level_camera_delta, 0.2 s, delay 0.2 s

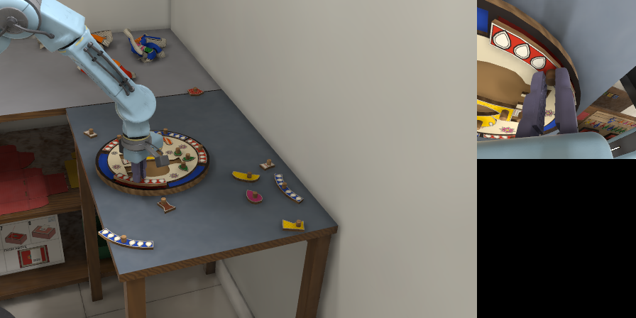R -197 781 1151, 0 100 -1, -50 -1 -87, 11. Base. Camera 831, 3 53 85, 100 -6 0

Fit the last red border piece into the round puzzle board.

R500503500500500500489
